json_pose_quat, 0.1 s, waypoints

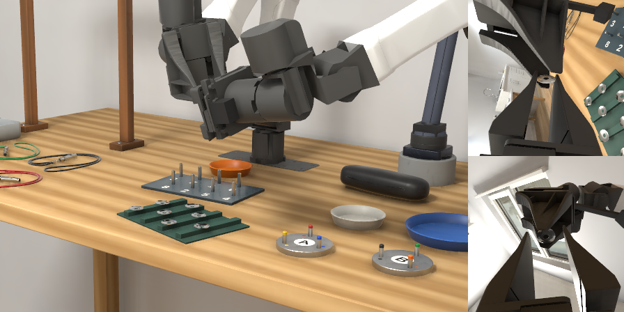R 407 -173 180, 59 81 -4, -79 58 18, 40. L 415 -162 184, -15 -97 -17, -20 20 -96, 21. Camera 1304 508 350, -79 -57 -22, -58 81 2
{"right": {"position": [0.407, -0.173, 0.180], "rotation": [0.586, -0.267, 0.669, 0.371], "gripper": 0.040}, "left": {"position": [0.415, -0.162, 0.184], "rotation": [0.124, 0.028, -0.764, 0.633], "gripper": 0.021}}

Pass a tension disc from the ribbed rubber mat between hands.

{"right": {"position": [0.409, -0.173, 0.182], "rotation": [0.587, -0.266, 0.668, 0.372]}, "left": {"position": [0.416, -0.162, 0.183], "gripper": 0.018}}
